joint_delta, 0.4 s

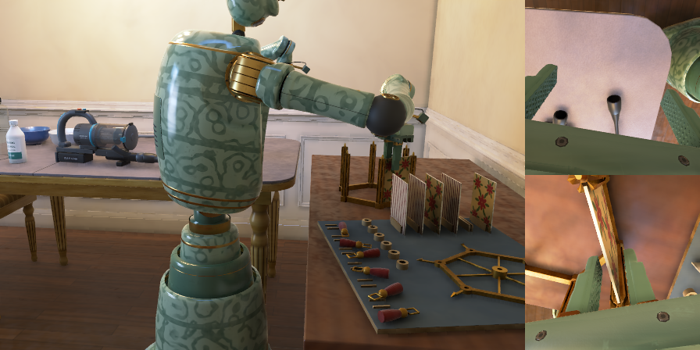R joints 83 36 -74 101 119 -121 93, 503 -165 126, 0 0 -100, 17 -98 0, 24. L joints 21 86 8 130 149 -135 62, 341 392 241, 1 0 -100, -50 -87 0, 110. Torso joints 276. Base. Camera -174 -1359 435, 23 94 -25, 97 -24 1

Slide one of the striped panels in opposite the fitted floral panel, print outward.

R578538513522623429475500 L511508487501496512493500 T499 B500500500
